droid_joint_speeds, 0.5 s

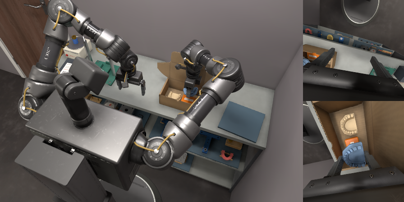R joints 108 25 -116 90 -72 16 63, 573 -229 115, 0 0 -100, 100 1 0, 63. L joints 132 1 -111 118 -52 28 32, 387 16 221, 0 0 -100, -7 100 0, 110. Torso joints 658. Base. Camera -245 -402 1123, 54 27 -80, 40 -92 -4

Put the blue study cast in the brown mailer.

[-0.10, 0.00, -0.01, -0.02, 0.06, -0.09, 0.00, 0.54, 0.00, 0.00, 0.00, -0.01, 0.00, 0.00, 0.00, 0.00, 0.000, 0.000, 0.000, 0.000]
